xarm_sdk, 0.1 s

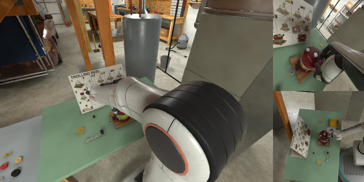R 493 -97 141, 3 -4 -100, 41 -91 4, 4, tips 24 48 155, 26 84 157, 10 64 90, -14 60 80, -31 59 73. Base. Camera 11 108 722, 64 -43 -63, -56 -83 0
arm.set_servo_cartesian([492.8, -97.5, 141.0, 177.5, -0.4, 24.4])
arm.set_gripper_position(28)
arm.move_thumb(23.9, 48.0, 154.8)
arm.move_index(26.1, 83.7, 157.0)
arm.move_middle(9.6, 63.9, 89.7)
arm.move_ring(-13.8, 59.8, 80.0)
arm.move_little(-31.3, 58.8, 72.8)
base.move(0.0, 0.0, 0.0)

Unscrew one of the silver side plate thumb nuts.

arm.set_servo_cartesian([493.0, -96.5, 140.6, 177.5, 0.3, 0.4])
arm.set_gripper_position(43)
arm.move_thumb(23.9, 46.7, 154.8)
arm.move_index(25.2, 86.6, 156.9)
arm.move_middle(9.6, 61.9, 99.7)
arm.move_ring(-13.8, 58.8, 85.1)
arm.move_little(-30.3, 55.8, 80.8)
base.move(0.0, -0.1, 0.0)
